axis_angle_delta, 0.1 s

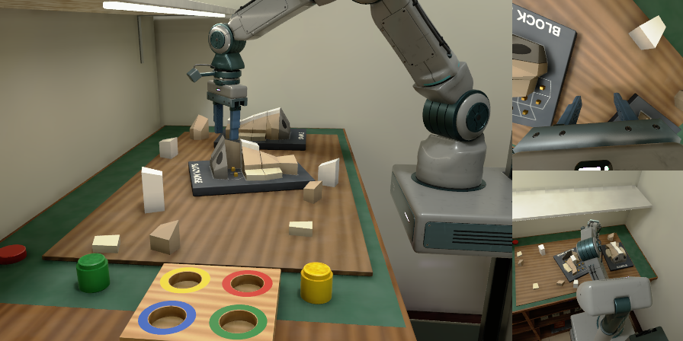R 595 -22 78, 4 -4 -100, 69 -72 6, 60. Base. Camera 372 1103 334, 13 -95 -30, -99 -13 0

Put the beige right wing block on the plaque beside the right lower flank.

position: 3.4 -5.6 -1.4; rotation: 0.05 -0.07 -1.00 23.6
